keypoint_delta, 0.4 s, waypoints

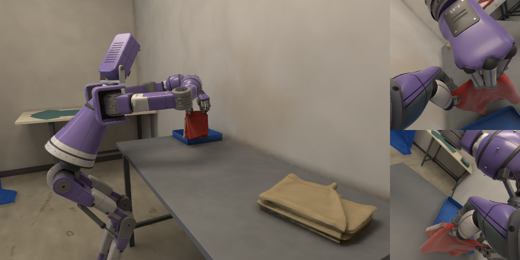R -42 251 1598, 13 99 4, -36 1 93, 0, tips 15 35 125, 21 50 126, 2 49 126, -13 49 123. L 50 251 1645, 11 99 7, -54 0 84, 0, tips 17 -41 123, 22 -56 125, 4 -54 125, -13 -49 122. Base. Camera 1273, 0 22 98, 100 1 0

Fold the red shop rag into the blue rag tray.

R499499498501501501501500501t504532487i497481491m503489494r500498499 L499499498501501501501501501t501476489i498516493m500507497r500499500 B516539500
